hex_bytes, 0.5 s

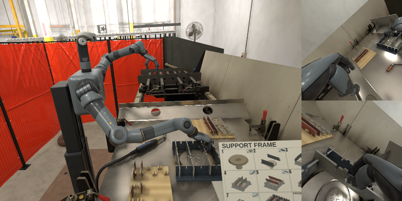R 281 615 829, 11 99 3, 99 -11 -3, 0, tips 17 39 124, 24 55 125, 6 55 124, -14 43 56. L -2 228 1389, 0 100 -1, -98 0 22, 45, tips 17 -16 123, 26 -78 125, 6 -77 125, -15 -78 121. Base. Camera 714, -2 34 94, 100 5 0

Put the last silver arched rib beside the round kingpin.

7FD8048167F68167FFFF0800800800800800800800800800800800800800800800800800800885800800800800800800800800800800800800800800800
